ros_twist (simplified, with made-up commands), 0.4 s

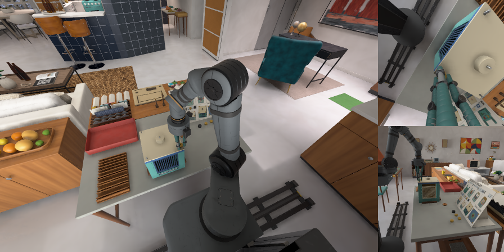R 427 24 252, 0 0 -100, 23 97 0, 25. Base. Camera 13 139 874, 62 -25 -74, -37 -93 0

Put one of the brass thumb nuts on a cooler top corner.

twist: {linear: {x: 0.000, y: -0.005, z: -0.006}, angular: {x: 0.00, y: 0.00, z: 0.00}}
gripper: {position: 0.000}
cmd_vel: {linear: {x: 0.000, y: 0.000}, angular: {z: 0.000}}
